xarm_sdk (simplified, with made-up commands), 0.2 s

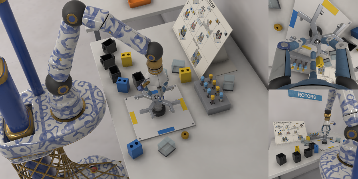R 450 -118 1040, 1 3 -100, 0 100 3, 48, tips 0 -31 147, 28 16 146, -28 16 146. Base. Camera 187 -1286 2358, 10 68 -73, 96 -26 -11
arm.set_servo_cartesian([449.8, -118.2, 1040.0, 178.0, 0.4, 180.0])
arm.set_gripper_position(288)
arm.move_thumb(0.0, -31.4, 146.5)
arm.move_index(28.1, 16.2, 146.4)
arm.move_middle(-28.0, 16.1, 146.5)
base.move(0.0, 0.0, 0.0)

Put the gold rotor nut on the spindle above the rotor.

arm.set_servo_cartesian([465.5, -155.7, 1030.2, 178.6, 0.0, 178.7])
arm.set_gripper_position(243)
arm.move_thumb(0.0, -27.4, 145.2)
arm.move_index(23.0, 13.3, 145.0)
arm.move_middle(-22.9, 13.3, 145.0)
